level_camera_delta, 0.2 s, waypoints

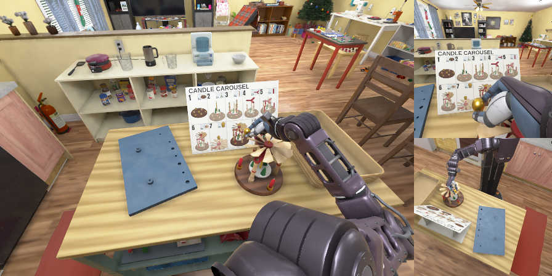R 146 406 445, -61 77 17, 29 1 96, 7, tips 13 24 104, 13 50 106, 5 38 53, -9 36 47, -18 35 43. Base. Head -43 44. Camera 641, 0 70 72, 100 0 0

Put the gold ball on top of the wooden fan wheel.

R549495496500507500493t501511497i502489496m500500500r500500500l500500500 B500500500
